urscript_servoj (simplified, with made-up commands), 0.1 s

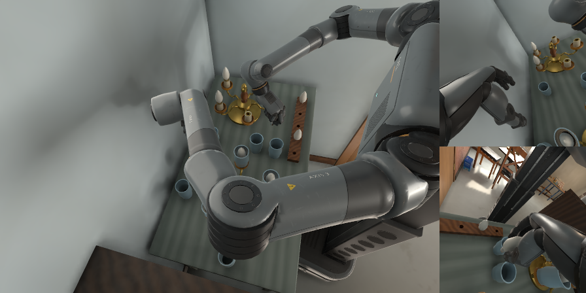R joints 45 48 -60 105 98 -93 -100, 407 -117 197, 1 0 -100, -94 33 -1, 26, tips 16 24 123, 25 67 125, 6 66 124, -13 42 57. L joints 88 68 -94 102 102 -34 -4, 630 136 363, 0 0 -100, -62 78 0, 76, tips 16 0 124, 28 -93 125, 6 -93 125, -13 -40 67. Torso joints 850. Base. Camera 252 500 1018, 30 -42 -86, -89 -46 -8
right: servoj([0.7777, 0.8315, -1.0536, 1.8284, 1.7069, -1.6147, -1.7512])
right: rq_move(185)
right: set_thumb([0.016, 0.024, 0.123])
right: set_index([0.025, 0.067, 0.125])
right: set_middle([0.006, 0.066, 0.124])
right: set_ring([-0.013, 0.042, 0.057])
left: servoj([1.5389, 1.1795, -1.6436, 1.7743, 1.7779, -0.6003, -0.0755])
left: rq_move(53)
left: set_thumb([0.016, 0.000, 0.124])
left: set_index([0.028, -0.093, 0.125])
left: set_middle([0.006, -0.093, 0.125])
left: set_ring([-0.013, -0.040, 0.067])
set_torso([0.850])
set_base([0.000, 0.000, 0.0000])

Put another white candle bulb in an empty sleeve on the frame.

right: servoj([0.8820, 0.7536, -1.0195, 1.6030, 1.7459, -1.7075, -1.8493])
right: rq_move(223)
right: set_thumb([0.018, 0.038, 0.120])
right: set_index([0.024, 0.059, 0.123])
right: set_middle([0.006, 0.061, 0.123])
right: set_ring([-0.013, 0.041, 0.057])
left: servoj([1.5388, 1.1806, -1.6434, 1.7752, 1.7785, -0.6002, -0.0759])
left: set_index([0.028, -0.092, 0.125])
left: set_ring([-0.013, -0.040, 0.066])
set_base([0.000, 0.000, -0.0005])
